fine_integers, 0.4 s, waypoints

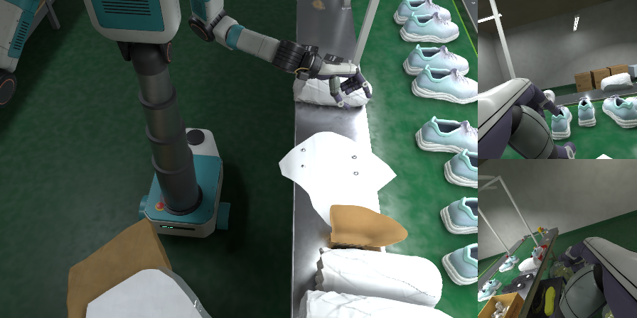R 598 -98 489, 18 87 -46, 98 -18 4, 93, tips 15 -10 122, 21 103 119, 4 105 123, -13 105 119, -28 101 98. L 100 595 213, 38 56 -74, 30 -83 -48, 25, tips 15 -18 122, 16 -80 123, 7 -36 87, -9 -31 78, -19 -32 71. Camera 862 354 919, -60 -6 -80, -10 99 0
59792,-9777,48939,-17027,-14647,-10800,9310,1483,-972,12204,2127,10338,11906,394,10506,12291,-1255,10536,11947,-2836,10149,9843,9966,59524,21334,-24869,-2500,-6176,2516,1522,-1776,12213,1558,-7956,12289,660,-3629,8718,-863,-3117,7821,-1862,-3186,7054

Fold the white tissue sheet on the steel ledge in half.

59794,-9791,48931,-17026,-14646,-10802,9310,1481,-970,12205,2128,10337,11907,393,10506,12291,-1256,10535,11947,-2837,10149,9843,8036,54627,18150,-24314,-1053,-4543,2121,1515,-1966,12215,1556,-7450,12284,659,-3634,8732,-901,-3114,7814,-1777,-3208,7068
